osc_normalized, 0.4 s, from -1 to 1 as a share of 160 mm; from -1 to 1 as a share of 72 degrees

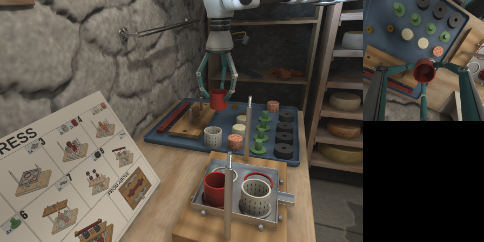R 569 -308 175, 1 0 -100, 10 99 0, 54, tips 0 -31 199, 30 18 199, -29 18 199. Base. Camera 432 450 453, 31 -85 -43, -95 -31 -6

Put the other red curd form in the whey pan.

[-0.099, 0.535, 0.172, 0.000, -0.003, 0.080, 0.55, 0.000, 0.000, 0.000, 0.000, 0.000, 0.000, 0.000, 0.000, 0.000, 0.000, 0.000, 0.000]
